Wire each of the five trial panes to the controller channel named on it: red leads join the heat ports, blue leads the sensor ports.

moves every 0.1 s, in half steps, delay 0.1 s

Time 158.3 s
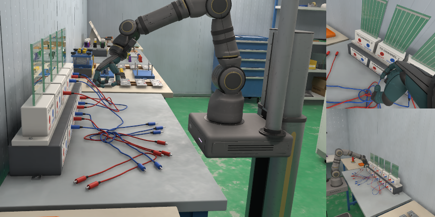C515 R457568549524591466405514471010t514523590i514556591m505536562e544496580

R594542445472414508500
R599556442473420502500
R601566438476428499500
R606580437482448496500
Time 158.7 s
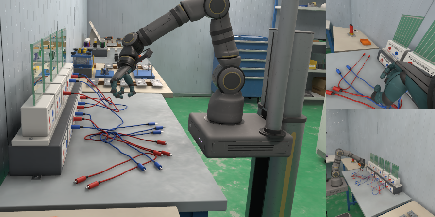C515 R473575540536587467429503430010t514523590i514556591m505536562e542496581

R606588437489468495500
R601596440495486495500
R592598446
R575590457499498496500
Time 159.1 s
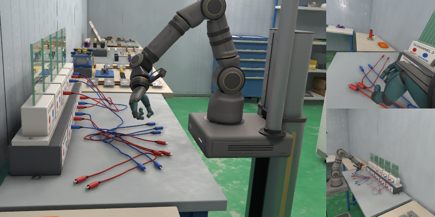C515 R490589529543585469443499418010t514523590i514556591m505536562e538497580

R556576469
R534554483
R519532490
R509516496
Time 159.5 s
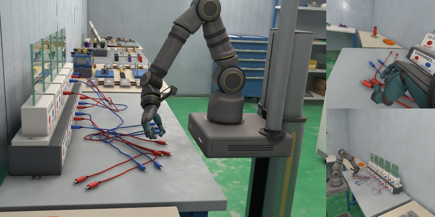C515 R500601524545584469444500417010t514523590i514556591m505536562e534500578

R502506498
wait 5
R498498502
hold
hold
hold
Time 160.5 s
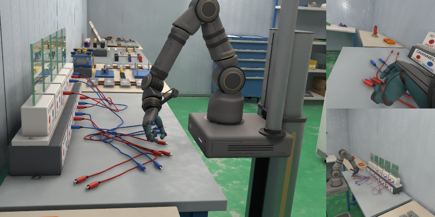C515 R500602524545584469444500417010t514523590i514556591m505536562e532500577

R508502492
R518506481t500503499i500498499m500500499
R531514470t500501500i500499500m499500500
R538524465t500503499i500497499m500500499
R538538467500502500500t501506498i501494498m500500498
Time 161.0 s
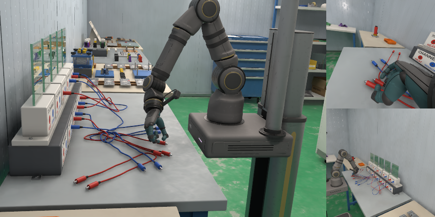C515 R502603521545584469444500417008t514524590i515555591m505536562e533500577

R532546474t500499501i500500501m500500501
R520542484t500497501m500500501
R508530493t500496501
R495516503
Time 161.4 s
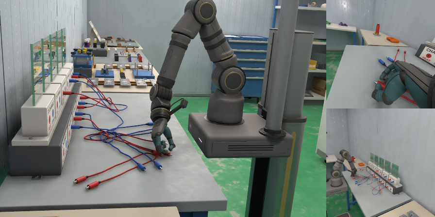C515 R508610516545584469443500418006t514526590i515554591m505536562e529502574

R485512511
R478510518m500501502
R473510519t500502500i500499500
R478510516t500503499i500498499m500500501
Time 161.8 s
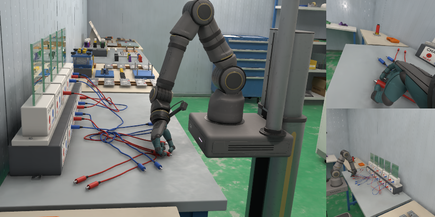C515 R507611517544584468443498418008t515524590i515554591m505536561e527503574

R486510507t500506498i500496499m500500498
R491510504t501508497i501494498m500500497
Rt501508497i501493498m500500497
Rt501508497m501500498
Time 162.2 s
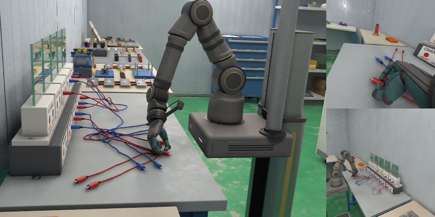C515 R504611518544584468443498418002t515528589i516550589m505537559e526504575

Ri500494498m501500498
Rt500509496i500493498m500500498
Rt500510495m500500498
Rm500500498
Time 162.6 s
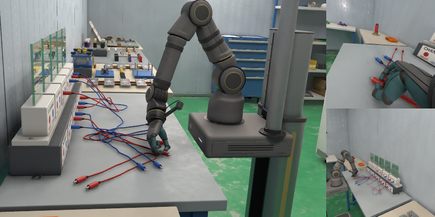C515 R504611518544584468443499418002t515528591i516549589m505537556e526504575

hold
Rm500501498
hold
R502506502
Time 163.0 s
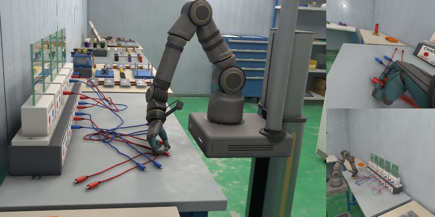C515 R504611518544584468443499418002t515528591i516549589m505537554e526504575

R505502505
R510502508
R517502514
R517502514t501505497i501497499
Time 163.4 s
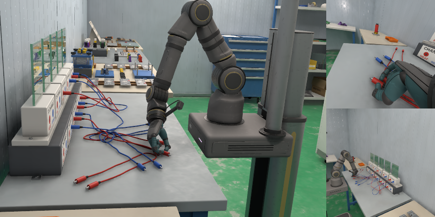C515 R504611519544584468443499418003t515528591i515549590m505538553e527504575

Rt500499500i500500499
hold
Rt500497500i500501499
Ri500502500
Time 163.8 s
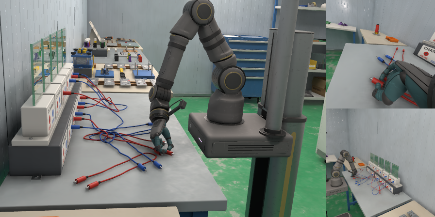C515 R507611520544584468443499418003t515528590i516549589m505538553e528503575

hold
R500506502
R496508501
R495510503t500505500i500498502m500499510
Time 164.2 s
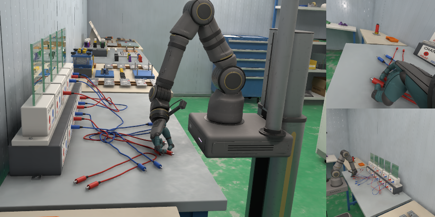C515 R507611520544584468443499418006t515525590i516551589m505538553e528503575

hold
Ri500497502m500500508
R500510502t500503500i500496501
Rt500500499i500498499
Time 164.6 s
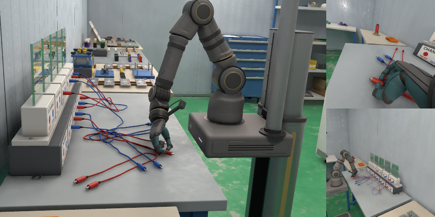C515 R506611520544584468443498418001t515529590i516551592m505536560e527503575

Rt500504497i500495497m500500499
Rt501508495i501492495m500500497
Rt501509495
Rt501510495i501492496m500500497
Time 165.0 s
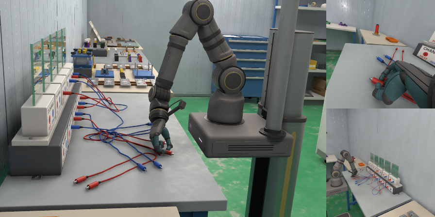C515 R506611520543584468443498418002t515528590i515549591m505536560e527503575

hold
Rm500500497
hold
hold
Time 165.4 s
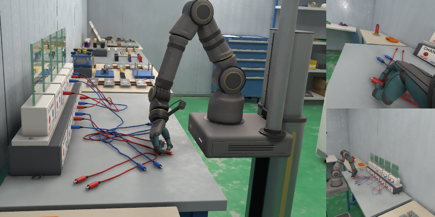C515 R506611520544584468443498418002t515528591i515549590m505537557e527503575

R499500504t501511494m500500498
R501490504
R503486507
R506484510m500501498
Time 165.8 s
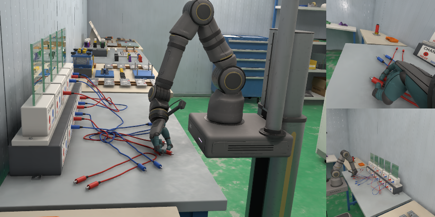C515 R506611520544584469443499418002t515529591i515550591m505537555e528503576

R513490517t500507496i501494498
R517498524t500504498i501497499
R517508524
R513514517i501496498
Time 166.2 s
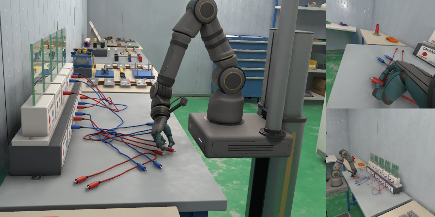C515 R508609522544584469443500418002t515529590i515550592m505538553e531501576

R506514510t500505498
Rt500503499i500497499
Rt500501500i500499500
Rt500499500i500501500
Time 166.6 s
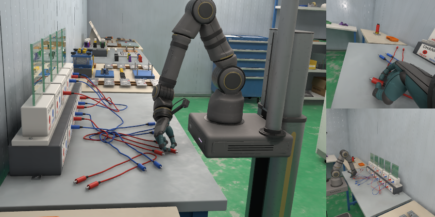C515 R510611524545584469443500418002t515529590i515550592m505538553e529502577

Rt500498500i500502500
Rt500497500i500503500
Rt500497500i500503500
Rm500499504
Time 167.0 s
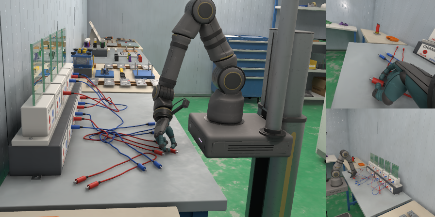C515 R510611525545584469443500418005t515527590i515552592m505538553e529502577

Rt500498500i499501500m500500505
Ri499501500m500500505
R497504503m500500505
R497508503t500503500i500497500m500499505
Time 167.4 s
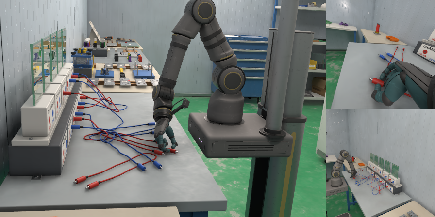C515 R510611525545584469443500418008t515525590i515554592m505538557e529502577

R495508503t500505500i501495500
Ri501495500
Ri501495500
Rt500499499i500498498
